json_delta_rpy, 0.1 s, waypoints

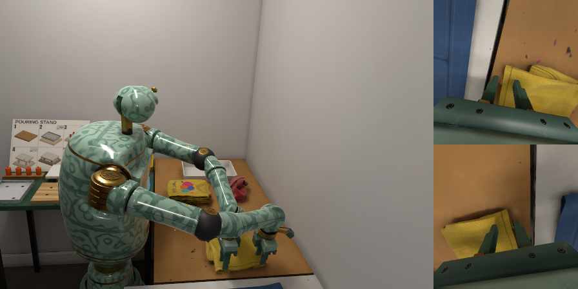R 595 -91 45, -5 19 -98, 24 -95 -20, 35. L 454 -129 45, -5 5 -100, -20 98 5, 32. Base. Camera 354 -1166 878, 4 94 -34, 100 -2 7

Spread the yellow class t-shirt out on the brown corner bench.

{"right": {"position": {"x": 0.0, "y": 0.0, "z": -22.0}, "rotation": {"roll": -0.7, "pitch": -0.3, "yaw": -0.1}}, "left": {"position": {"x": 0.0, "y": 2.0, "z": -22.0}, "rotation": {"roll": 0.0, "pitch": -0.3, "yaw": -0.6}}}
